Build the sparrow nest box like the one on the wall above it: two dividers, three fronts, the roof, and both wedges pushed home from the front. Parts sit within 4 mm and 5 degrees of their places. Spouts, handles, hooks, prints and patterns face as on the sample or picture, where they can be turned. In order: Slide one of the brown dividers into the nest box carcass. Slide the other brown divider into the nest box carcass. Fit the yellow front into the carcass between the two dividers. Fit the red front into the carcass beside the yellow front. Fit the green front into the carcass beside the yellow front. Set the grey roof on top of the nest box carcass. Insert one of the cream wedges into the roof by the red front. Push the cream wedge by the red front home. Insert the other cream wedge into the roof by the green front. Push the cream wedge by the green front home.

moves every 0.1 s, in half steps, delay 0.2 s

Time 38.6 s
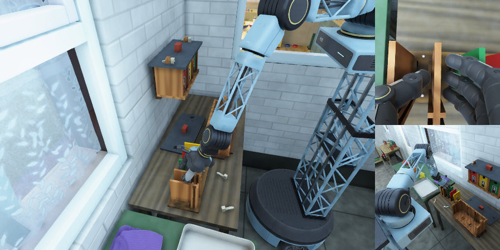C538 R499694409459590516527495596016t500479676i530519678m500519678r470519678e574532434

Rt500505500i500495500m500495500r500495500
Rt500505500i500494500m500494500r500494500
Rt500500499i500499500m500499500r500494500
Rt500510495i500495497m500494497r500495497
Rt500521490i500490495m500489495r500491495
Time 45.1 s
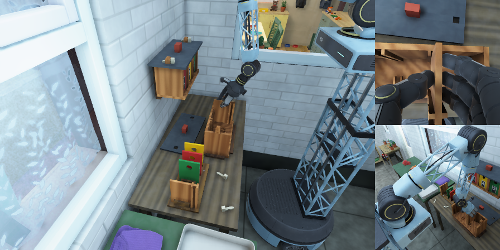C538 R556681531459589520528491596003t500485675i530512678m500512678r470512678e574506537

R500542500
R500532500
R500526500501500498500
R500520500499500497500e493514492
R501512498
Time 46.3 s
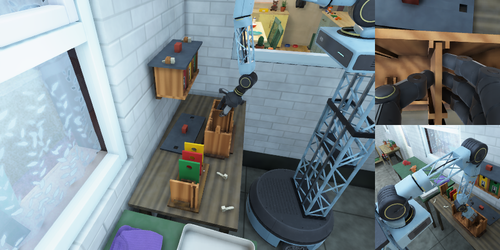C538 R556694530460590520528491596006t500483676i530513678m500513678r470513678e570519537

Rt500499500i500501500
Rt500495500i500505500m500505500r500505500
Rt500492500i500507499m500509499r500508499
Ri500506500m500507500r500507500
Rt500497500m500504500r500504500
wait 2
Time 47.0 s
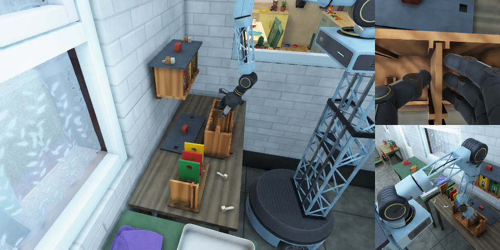C538 R556694530460590520528491596021t500476675i530520678m500521678r470520678e570519537

R500488500
R500464500
R499436497
R498412492
R491404479501500503500
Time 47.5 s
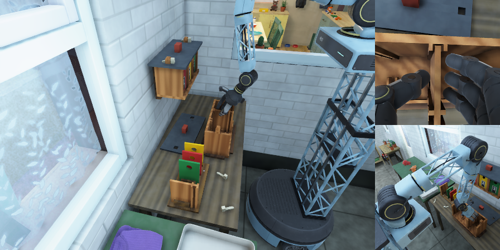C538 R556687530460589520528491596021t500476675i530521678m500521678r470521678e572512537

R483406464500500504500
R475428441500500504500
R465460419500498504500
R458488402500498504500
R456500398500500504500e477504405
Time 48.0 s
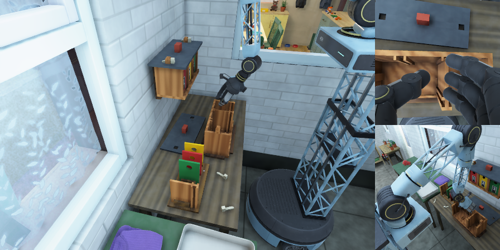C538 R551667518457588519527492596021t500476675i530521678m500521678r470521678e575492525

R458502397500500504500
R458502397500500504500
R457502399500500504500
R455502400500498504500
R456502398500498504500
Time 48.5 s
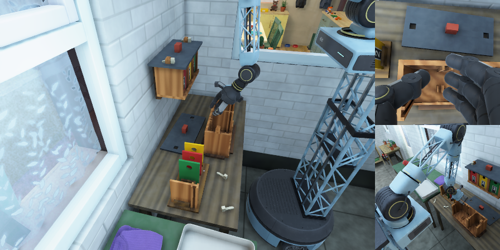C538 R539667491453586519528494596021t500476675i530521678m500521678r470521678e569494501

R457502399500500504500
R459502400500500504500
R459502400500500504500
R457502399500498504500
R457502399499498506500
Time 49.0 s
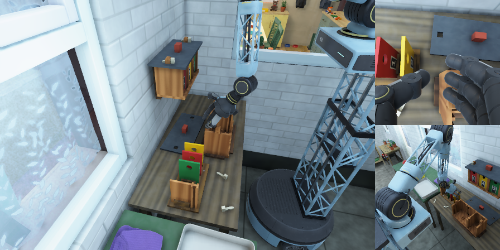C538 R527668464450585519527495596021t500476675i530521678m500521678r470521678e568497480

R457502399
R457504399500500504500
R457502399500500504500
R457502399499498506500
R457502399499498506500
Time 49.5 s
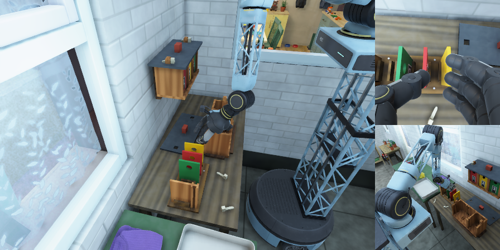C538 R515668437447583519527496596021t500476675i530521678m500521678r470521678e570503461

R456502401
R457502399500500504500
R457504399499498506500
R462516404499498506500
R463532414
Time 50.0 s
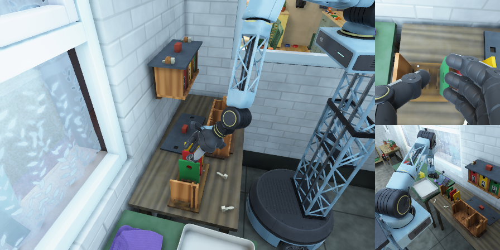C538 R503669410443580518527497596021t500476675i530521678m500521678r470521678e572513446

R469542431500498504500
R479540452
R490528472
R496512491
hold
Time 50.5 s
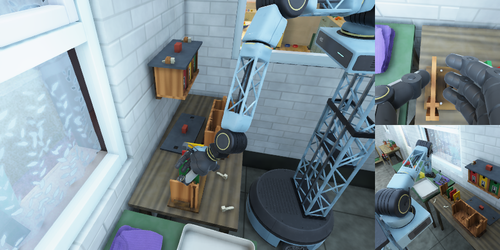C538 R496678393441579518526497597021t500476675i530521678m500521678r470521678e573529437

hold
hold
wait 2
R501500503
hold
hold
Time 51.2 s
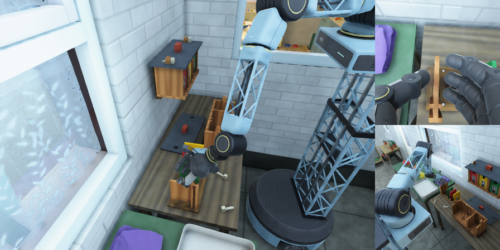C538 R496678393441579518526498597021t500476675i530521678m500521678r470521678e573529437

hold
R499520502
R499542502
R502560501
R500560500
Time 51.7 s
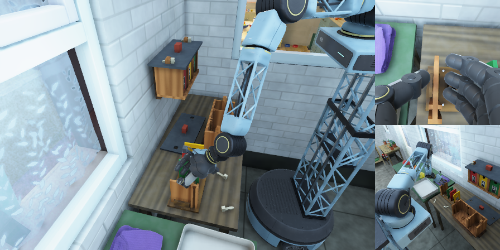C538 R496683394441579518526498597021t500476675i530521678m500521678r470521678e573533436

R502556501
R500544500499502502500e507544488
R500526500e507526488
hold
hold
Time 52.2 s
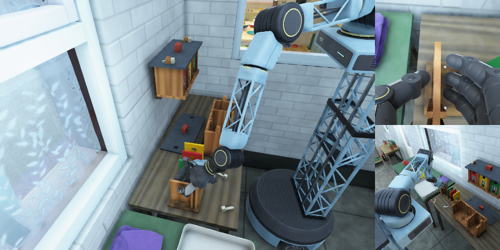C538 R496696394441579518527498596021t500476675i530521678m500521678r470521678e574545434

hold
Ri500498500m500499500r500499500
Rt500504500i500495500m500495500r500496500
hold
Ri500495500m500495500r500495500
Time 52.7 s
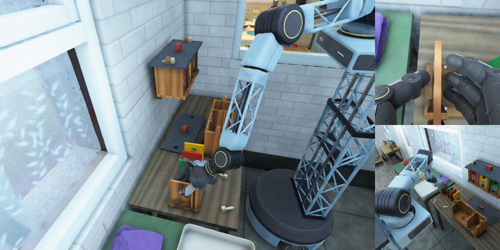C538 R496696394441578518527498596019t500477675i530519678m500520678r470520678e574545434

Rt500504500i500495500m500495500r500495500
Ri500495500m500495500r500495500
Rt500504501i500495500m500495500r500495500
Rt500504501i500495500m500495500r500495500
Rt500499500i500499500m500495500r500495500
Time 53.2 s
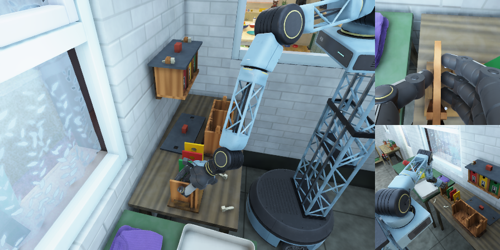C538 R496696394441578518527498596007t500482676i530512678m500513678r470513678e574545434

Rt500509496i500495498m500495498r500495498
Rt500520490i500490495m500491495r500491495
Rt500529485i500486493m500487493r500487493
R500496500t500527486
R500474500i500486494m500486494r500486494
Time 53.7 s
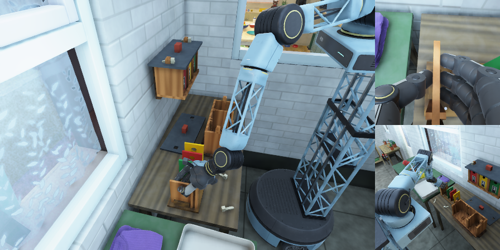C538 R496696394441579518527498596003t500484675i530510678m500510678r470511678e574545434

R500448500
R500418500
R502396501
R500386500
R499384502
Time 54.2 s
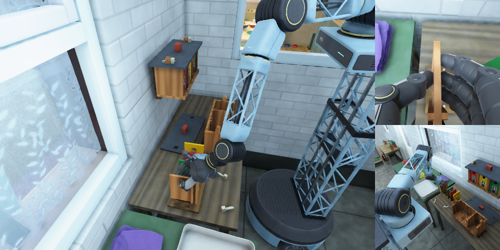C538 R496680394440578518526498596003t500484675i530510678m500510678r470511678e574530436

R499384502
R502386505
R507390515
R515398531
R530432562503500499500e518416533
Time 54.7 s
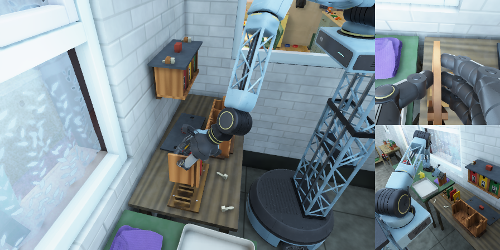C538 R497650395440578518526498596003t500484675i530510678m500510678r470511678e576504442

R542470589
R549492602
R547498606501502498500
R550500605
R552502604
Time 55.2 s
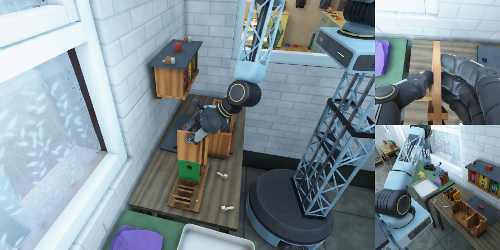C538 R507641417440578518526498597003t500484675i530510678m500510678r470511678e579486453

R551500603503502499500
R550500605
R548500604
R551500603
R549500602
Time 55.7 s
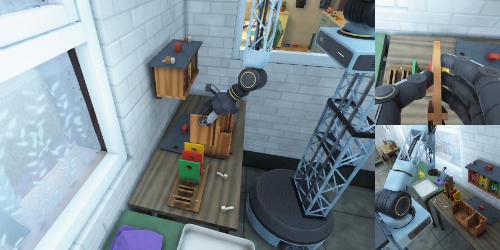C538 R521641444441578519527497596003t500484675i530510678m500510678r470511678e579478467

R550502600
R551502603
R551500603503502499500
R551500603
R549500602
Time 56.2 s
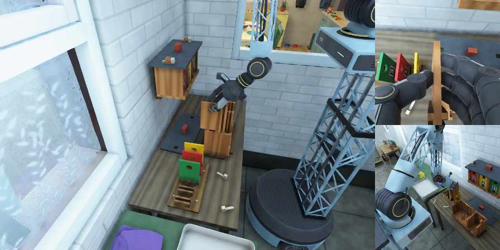C538 R534641471441578520527496596003t500484675i530510678m500510678r470511678e579475485

R549500602
R548504599
R544524586
R534544567
R519552540
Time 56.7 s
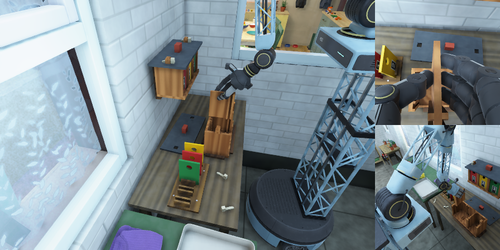C538 R547643497441578520528496596003t500484675i530510678m500510678r470511678e579476505

R509546521
R505528507
hold
hold
R500498500
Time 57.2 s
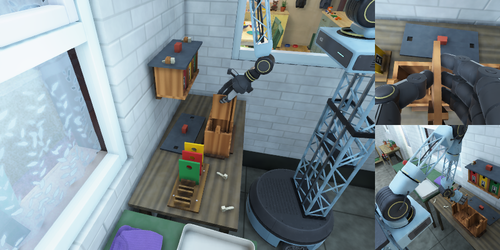C538 R550653503441578521528495596003t500484675i530510678m500510678r470511678e574486511

R500500500501502498500
R499512502
R499524502500504500500
R499536502
R500546500
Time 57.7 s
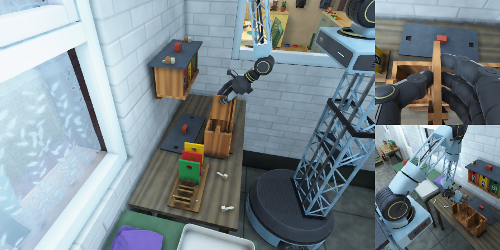C538 R550655503442578522529495595003t500484675i530510678m500510678r470511678e573488510

R500566500501500503500
R500586500e465598497
R497598501e468608496
R497598501e475608500
R501588503499500502500e481596501
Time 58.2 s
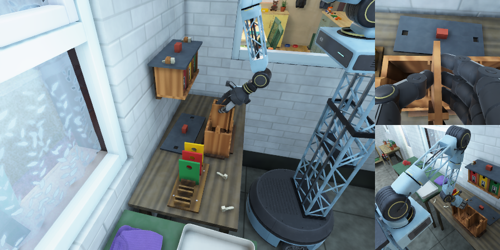C538 R549674503441578523530495595003t500484675i530510678m500510678r470511678e565510510

R502574501e487580499
R500554500500500500500e493558501
R500538500
R500530500499500497500
R500524500
